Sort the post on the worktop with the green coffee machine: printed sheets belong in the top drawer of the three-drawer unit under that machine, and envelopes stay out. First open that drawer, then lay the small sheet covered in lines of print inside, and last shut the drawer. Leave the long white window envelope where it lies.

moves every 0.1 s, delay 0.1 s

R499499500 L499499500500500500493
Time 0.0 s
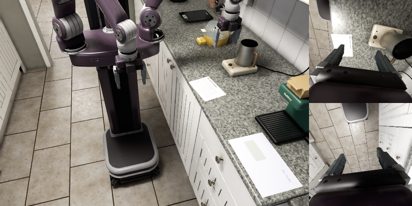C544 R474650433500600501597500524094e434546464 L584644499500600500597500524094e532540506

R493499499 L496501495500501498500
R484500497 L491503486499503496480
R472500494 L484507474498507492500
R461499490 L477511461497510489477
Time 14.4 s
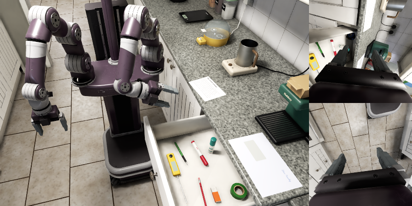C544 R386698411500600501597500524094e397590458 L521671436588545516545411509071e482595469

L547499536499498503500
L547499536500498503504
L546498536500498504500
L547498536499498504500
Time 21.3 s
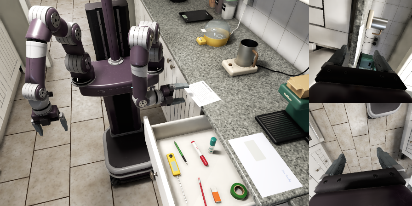C544 R386698411500600501597500524094e397590458 L537685460593514534513401505081e485610456

L519500508
L517500507
L515499507
L509499505
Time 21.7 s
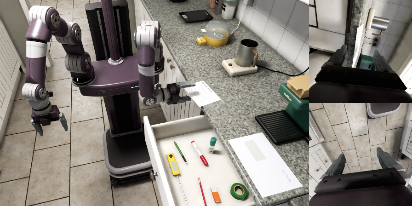C544 R386698411500600501597500524094e397590458 L545685462593514534513401505081e491610456

hold
hold
L500500501500500500460
L500500501500500500460
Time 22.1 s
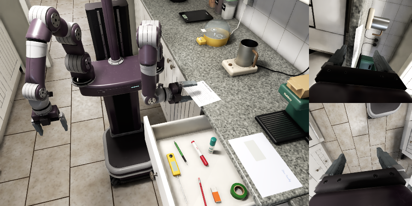C544 R386698411500600501597500524094e397590458 L546685463593514534513401505080e493610456

L500499501500500500460
L500499501500500500460
hold
hold
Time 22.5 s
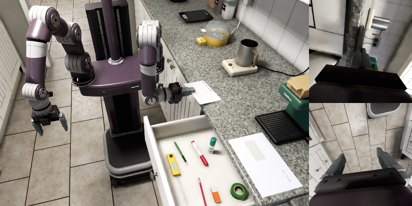C544 R386698411500600501597500524094e397590458 L546685463593514534513401505000e493610456

L500499501
L498494501
L496488501
L493481500
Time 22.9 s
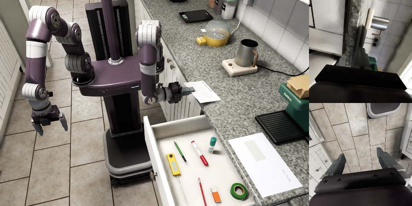C544 R387698411500600501597500524094e397590458 L546684463593514534513401505000e492609457

L491476499
L492478499
L494484499
L497491500
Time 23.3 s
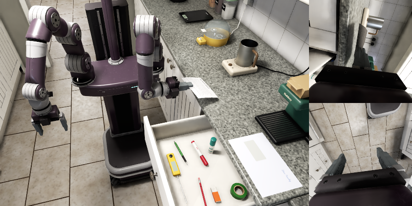C544 R386698411500600501597500524094e397590458 L543675462593514534514401505000e490602463

hold
hold
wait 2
L500497490500505500500
L500495478500511500500
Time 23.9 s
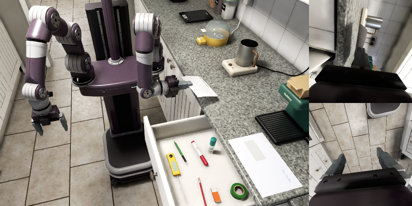C544 R386698411500600501597500524094e397590458 L542674462593514534513401505000e490601464

L500494469500516500500
L499494465500519500500
L499493463500520500500
L499493462499520500500
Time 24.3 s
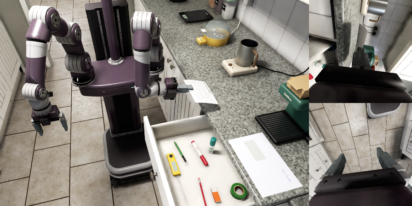C544 R386698411500600501597500524094e397590458 L542672450598514515514401502000e488600465

L498493461500521500500
L498494462500521500500
L497494462500521501500
L497495462500520501500
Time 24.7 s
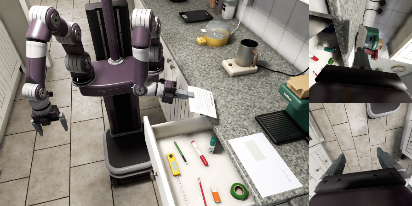C544 R386698411500600501597500524094e397590458 L541669434598514487514401498000e488598467

L497496462501520501500
L497497462501521502500
L496498462501521502500
L495499462501521502500
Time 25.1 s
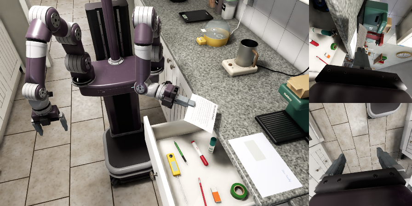C544 R386698411500600501597500524094e397590458 L540668417590517461515401492000e490596469

L495500463502521503500
L495501463502521503500
L496504464503520503500
L497508464504520504500
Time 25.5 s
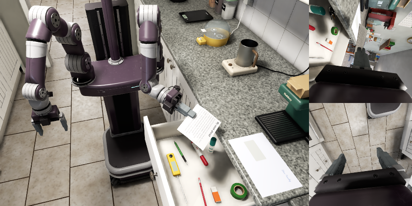C544 R386698411500600501597500524094e397590458 L537668401575521437515402486000e494595470

L498513464505520505500
L500520465506519505500
L503531469509516506500
L507541471511514507500
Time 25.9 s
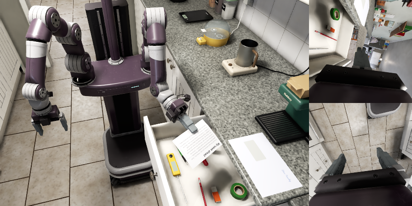C544 R386698411500600501597500524094e397590458 L536674386554530421516404475000e501598466

L510549476513512508500
L512553480514509508500
L512553483514508507500
L512550485513507506500
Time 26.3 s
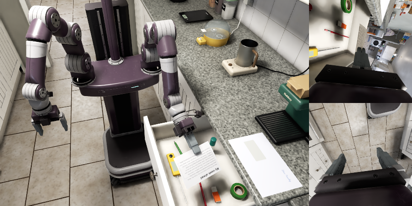C544 R387698411500600501597500524094e397590458 L540693374537548420519412456000e509607457

L509540490509504505500
L505529495505502503500
L502522500
L501516501501501501515
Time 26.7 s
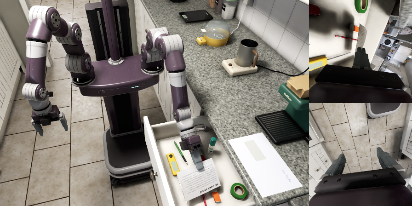C544 R387698411500600501597500524094e397590458 L543710369528561426521420443000e515618449

L500509501
hold
hold
L500499501500500500511
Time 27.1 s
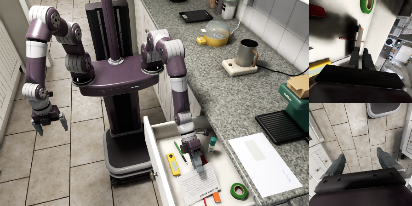C544 R387698411500600501597500524094e397590458 L543715369527562426522421442015e516621448

L499503503
L498507505500500500513
L498510507
L498510508500500500509
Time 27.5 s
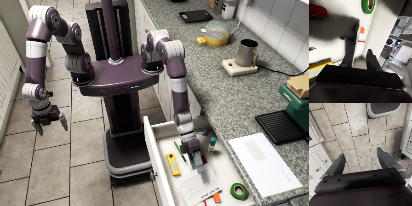C544 R387698411500600501597500524094e397590458 L543717370527562426522421442039e516622448

L497510509
L496508510501500500504
L495506513502500500500
L494503517503500501500
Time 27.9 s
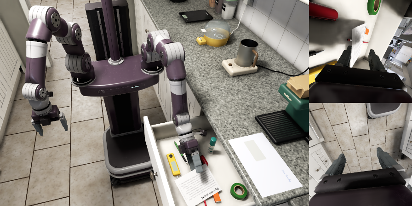C544 R387698411500600501597500524094e397590458 L542721373527562426522422442052e516624447

L492500520503499501500
L492495520502498501500
L493481514500496500500
L494466507498493499500
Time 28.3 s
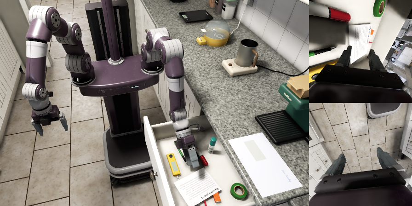C544 R387698411500600501597500524094e397590458 L539721381527565429523424439052e515620449

L495453502495490498500
L495448500494488497500
L495446500494488496500
L495448500494489496500
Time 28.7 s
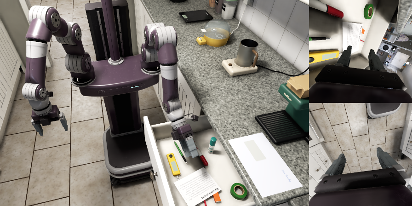C544 R387698411500600501597500524094e397590458 L537705382538560430528420447052e508609455

L497457500495491497500
L498471500496493498500
L499485500
hold
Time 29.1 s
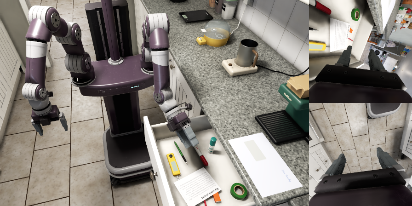C544 R386698411500600501597500524094e397590458 L535688383549554432531416456052e501600462

L501498500
hold
hold
hold
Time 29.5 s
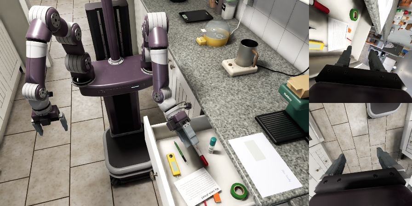C544 R387698411500600501597500524094e397590458 L535686382550553432531415457052e501599462

L491498500499498499500
L480498498498496498503
L466498495497494497500
L456497493495493496500
L450496493495492495500
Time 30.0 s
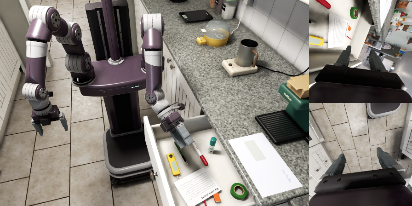C544 R387697411500600501597500524094e397590458 L528686381555550433531413461055e495601460

L448497493495491494503
L448497493495491494500
L448497493494491495500
L448498493495491495500
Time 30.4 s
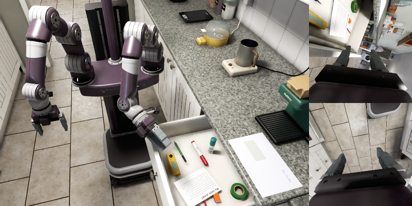C544 R386698411500600501597500524094e397590458 L506684378567540437528408471058e479607455

L450503493496491494503
L458517493500491493500
L468532494505492492500
L484544495510493492500
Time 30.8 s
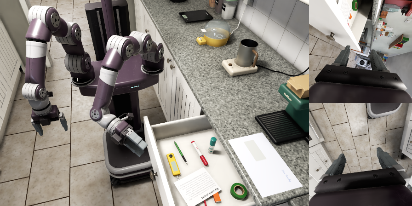C544 R386698411500600501597500524094e397590458 L486687375578531446523405479061e463621450

L498550497512495493500
L507553498513496494500
L511553498514497495500
L517542496511498496500
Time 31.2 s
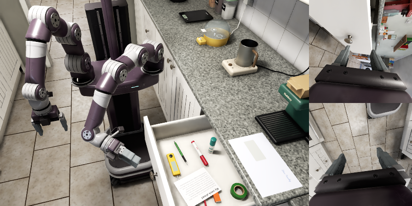C544 R386698411500600501597500524094e397590458 L482707373586530459516408465061e457645443

L524530494507499497500
L528516493504500498500
L527506493
L522502494
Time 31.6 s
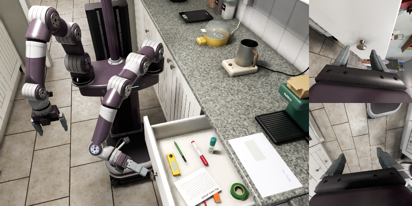C544 R386698411500600501597500524094e397590458 L490721371589531465512412454061e461659439

L516503495
L509502498
hold
L501499501
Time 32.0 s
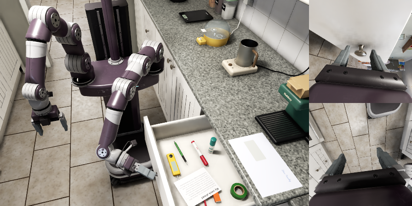C544 R386698411500600501597500524094e397590458 L497722368588531465512412454061e465660438

L500499501499500500460
L501499501500500500460
L501499501500500500460
L501499501500500500490
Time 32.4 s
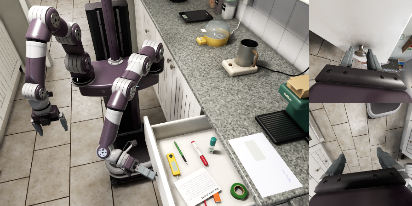C544 R386698411500600501597500524094e397590458 L497722368588530465512412454034e465660438

L501499501500500500490
L501499501500500500490
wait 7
L502499501
hold
hold
L507499503
L513499504
L523499507
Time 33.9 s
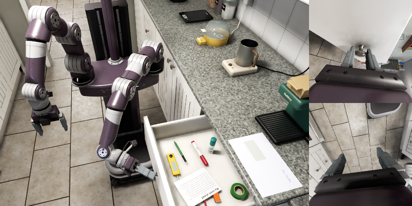C544 R386698411500600501597500524094e397590458 L497722368588530464512412454035e465660438

L531499509
L541499511
L547499513501499500500
R501499501 L550499514
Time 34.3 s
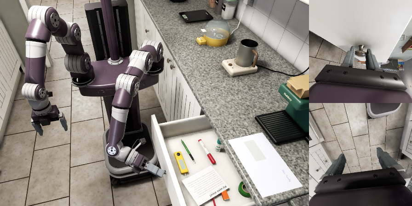C544 R386698411500600501597500524094e397590458 L508722371588531463512412455035e471653436

L550499514
L550499514
L551499514
L551499514
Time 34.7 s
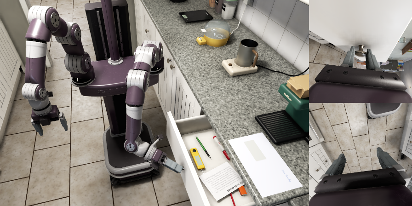C544 R386698411500600501597500524094e397590458 L528722376587530462511411455035e483647435

L550499514
L550499514
L549499514
L543499512
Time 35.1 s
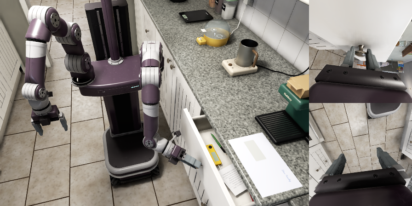C544 R386698411500600501597500524094e397590458 L548722381587530462511411455035e496644435

L537499511
L529499509
L522499507
L516499505
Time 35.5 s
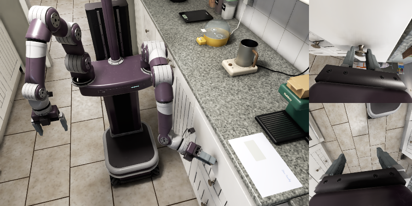C544 R386698411500600501597500524094e397590458 L563722385587530462511411455035e507643437

L513499505
L509499504
L503499502
R499500501 L504499502
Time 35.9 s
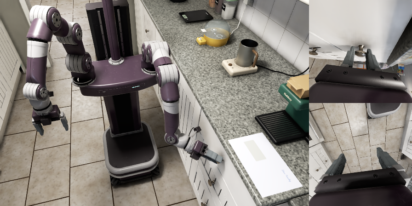C544 R387697411500600501597500524094e397590458 L569722386588530463511412455035e511643437

R501499501
L503499502
hold
L502499502
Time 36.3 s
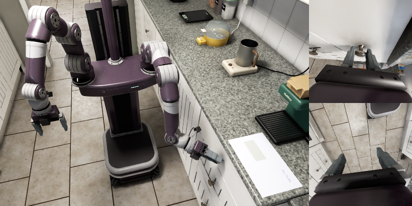C544 R386698411500600501597500524094e397590458 L569722386588530463511412455035e512643437

L502499502501499500522
hold
L503499502
hold
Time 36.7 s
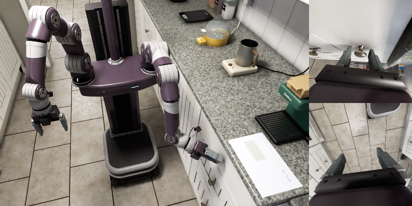C544 R387698411500600501597500524094e397590458 L570722387588530464512412455057e512643438

hold
L493498501
L484496503500500500514
R500499501 L471492506
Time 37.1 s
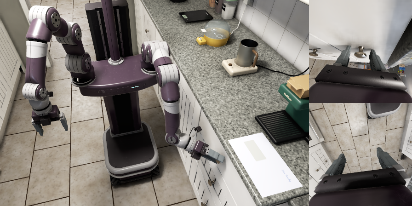C544 R387698411500600501597500524094e397590458 L570722387588531464512412454057e511643438

L460488509500500500516
L454485512
L453484514500500501507
L460486512
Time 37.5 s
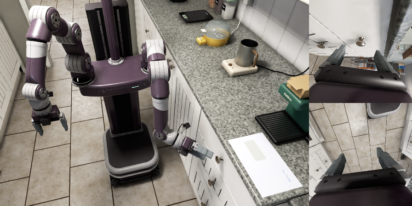C544 R387698411500600501597500524094e397590458 L555718390588531464512412454087e501637438

R500499501 L472490509500499500500
L485494506
L494497503
hold
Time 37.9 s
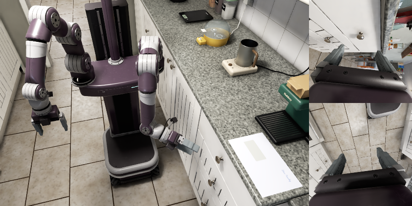C544 R386698411500600501597500524094e397590458 L542713394588531464512412454094e492631440

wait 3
L500500501
hold
hold
L500499501
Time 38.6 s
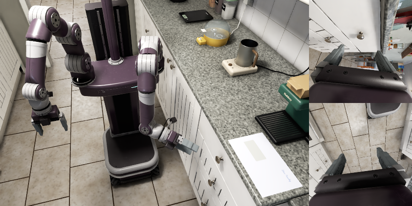C544 R386698411500600501597500524094e397590458 L542714394588531464512412454094e491632440

hold
hold
hold
hold
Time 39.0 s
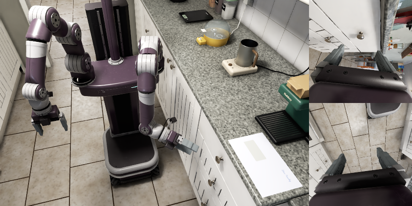C544 R386698411500600501597500524094e397590458 L541714394588531464512412454094e491632440

hold
hold
hold
hold
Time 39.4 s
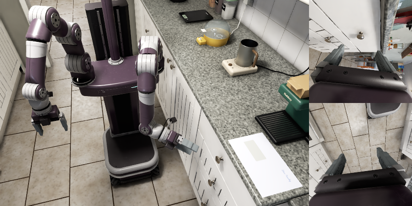C544 R386698411500600501597500524094e397590458 L541714394588531464512412454094e491632440

done
